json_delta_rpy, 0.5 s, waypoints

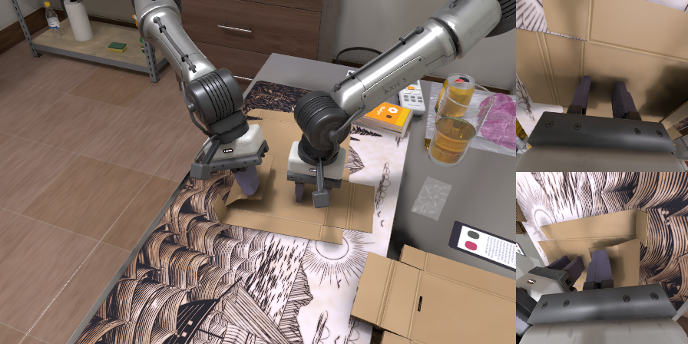R 658 -26 56, 14 38 -91, 7 -92 -38, 0. L 610 81 16, 0 0 -100, 8 -100 0, 36. Base. Camera 1160 153 605, -68 -22 -70, -31 95 0

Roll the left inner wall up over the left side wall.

{"right": {"position": {"x": -2.7, "y": -4.3, "z": 54.9}, "rotation": {"roll": -9.1, "pitch": -1.1, "yaw": 0.6}}, "left": {"position": {"x": -1.2, "y": 0.6, "z": 0.0}, "rotation": {"roll": 0.0, "pitch": 0.1, "yaw": 0.0}}, "base": {"forward": 0.0, "left": 0.1, "turn_left": 0.0}}
